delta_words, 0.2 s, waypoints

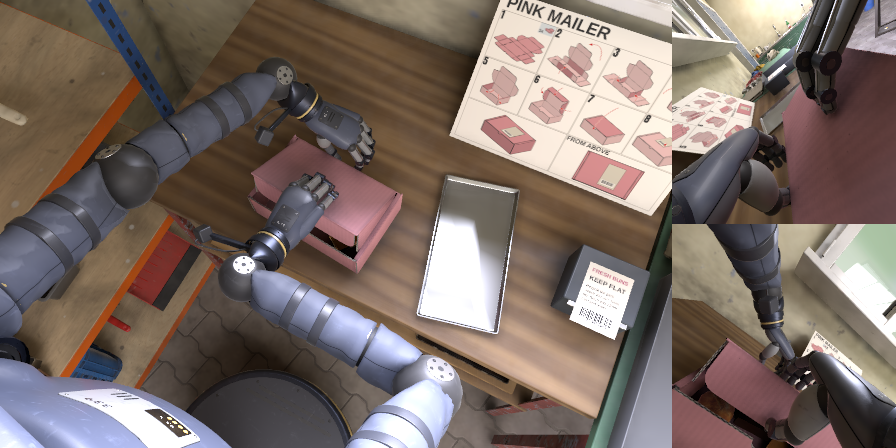R -100 862 390, 27 85 45, 43 -52 73, 55, tips 15 11 124, 21 80 126, 4 80 125, -12 80 121, -28 82 109. L -31 921 504, 15 99 -8, -90 17 40, 31, tips 14 -23 124, 21 -69 125, 4 -70 125, -12 -70 122, -28 -72 109. Base. Camera 981, -5 93 37, 100 6 0

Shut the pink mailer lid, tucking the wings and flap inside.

R left 3 down 21 near 4 tipnear 22 tipleft 13 close 11t500508499i500497500m500498500r500495500l500495500 L away 1 tipaway 0 close 1t504500501m500500500r500500500l500500500 B500500500
